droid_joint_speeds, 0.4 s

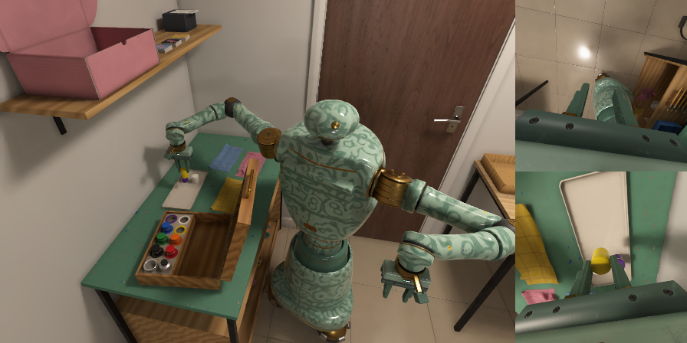R joints 84 116 -80 100 -115 100 -76, 259 -638 909, -2 0 -100, 50 -86 -1, 31. L joints 120 90 -98 136 137 -119 107, 344 369 947, 0 0 -100, 37 -93 0, 41. Torso joints 238. Base. Camera 944 355 1750, -63 -50 -60, -61 79 -2

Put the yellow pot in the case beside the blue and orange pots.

[-0.06, -0.28, 0.17, 0.22, -0.11, 0.10, 0.47, 0.99, 0.00, 0.00, 0.00, 0.00, 0.00, 0.00, 0.00, 0.62, 0.000, 0.000, 0.000, 0.000]
